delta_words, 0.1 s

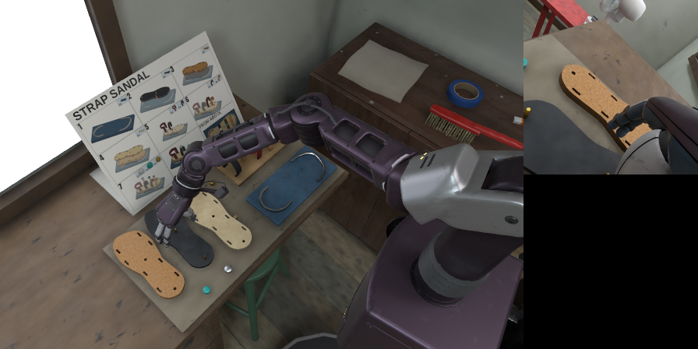R -169 909 485, 0 100 0, -68 0 -74, 76, tips 13 -5 104, 20 84 105, 5 84 105, -8 34 55, -18 32 50. Base. Camera 960, 3 81 58, 100 -3 0

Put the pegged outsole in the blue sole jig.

R down 2 away 1 tipaway 0 close 1t500499500i500499500m500500500r500500500l500500500 B500500500
